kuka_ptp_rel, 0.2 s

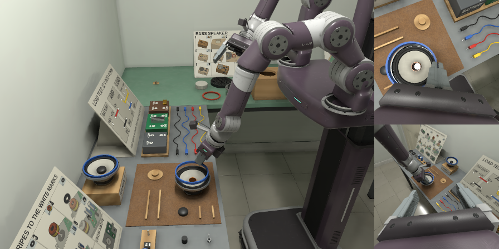R joints 6 -17 30 143 119 43 8, 369 -86 380, 65 54 -54, 73 -64 23, 94. L joints -1 38 45 81 105 18 37, 506 112 98, 34 -31 -89, -66 -75 1, 3. Torso joints 817. Base. Camera 648 960 788, -10 -84 -53, -99 13 -2

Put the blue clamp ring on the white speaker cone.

R: PTP_REL {A1 0.04, A2 -0.06, A3 -0.01, A4 0.07, A5 -0.03, A6 0.03, A7 -0.01}
L: PTP_REL {A1 -0.03, A2 0.20, A3 0.52, A4 -0.57, A5 0.50, A6 0.03, A7 -0.50}
L: GRIP(0.1)
